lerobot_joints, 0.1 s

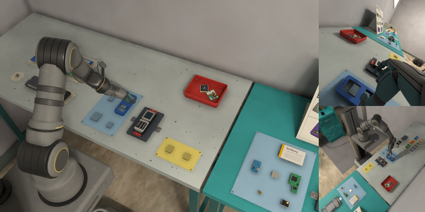R joints -13 43 15 107 113 -59 -7, 482 63 49, 33 -2 -94, -1 -100 2, 36, tips 13 6 94, 13 73 96, 5 37 62. Torso joints 574. Base. Camera -122 -498 962, 53 36 -77, 49 -87 -7
{"j1.pos": -13.1, "j2.pos": 42.6, "j3.pos": 14.9, "j4.pos": 107.3, "j5.pos": 112.9, "j6.pos": -58.7, "j7.pos": -7.1, "grip.pos": 45, "thumb_x.pos": 12.9, "thumb_y.pos": 5.6, "thumb_z.pos": 94.3, "index_x.pos": 12.6, "index_y.pos": 72.7, "index_z.pos": 95.6, "middle_x.pos": 5.3, "middle_y.pos": 36.6, "middle_z.pos": 62.1, "t1.pos": 573.6, "forward.pos": 0.0, "left.pos": 0.0, "turn_left.pos": 0.0}

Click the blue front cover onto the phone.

{"j1.pos": -14.7, "j2.pos": 46.7, "j3.pos": 14.8, "j4.pos": 103.3, "j5.pos": 112.6, "j6.pos": -59.6, "j7.pos": -6.1, "grip.pos": 46, "thumb_x.pos": 13.0, "thumb_y.pos": 6.0, "thumb_z.pos": 94.3, "index_x.pos": 12.6, "index_y.pos": 72.7, "index_z.pos": 95.7, "middle_x.pos": 5.3, "middle_y.pos": 36.7, "middle_z.pos": 61.9, "t1.pos": 573.7, "forward.pos": 0.1, "left.pos": 0.1, "turn_left.pos": 0.0}
